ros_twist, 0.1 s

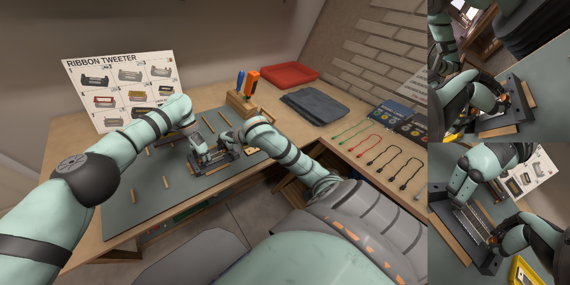R 392 -286 57, 0 0 -100, 99 14 0, 21, tips 13 23 104, 18 56 105, 4 57 105. L 397 -178 58, 0 0 -100, 95 31 0, 21, tips 13 -23 104, 18 -56 105, 3 -56 106. Base. Camera 132 -45 516, 52 -37 -77, -51 -86 7

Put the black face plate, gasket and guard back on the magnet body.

right_twist: {linear: {x: 0.059, y: -0.007, z: 0.095}, angular: {x: 0.00, y: 0.17, z: 0.04}}
right_gripper: {position: 0.037}
right_thumb: {thumb_x: 0.000, thumb_y: -0.015, thumb_z: 0.000}
right_index: {index_x: 0.000, index_y: 0.014, index_z: 0.002}
right_middle: {middle_x: 0.000, middle_y: 0.012, middle_z: 0.002}
left_twist: {linear: {x: 0.019, y: 0.059, z: 0.102}, angular: {x: 0.05, y: -0.17, z: -0.09}}
left_gripper: {position: 0.037}
left_thumb: {thumb_x: 0.000, thumb_y: 0.016, thumb_z: 0.000}
left_index: {index_x: -0.003, index_y: -0.011, index_z: 0.001}
left_middle: {middle_x: -0.004, middle_y: -0.013, middle_z: -0.004}
cmd_vel: {linear: {x: 0.000, y: 0.000}, angular: {z: 0.00}}
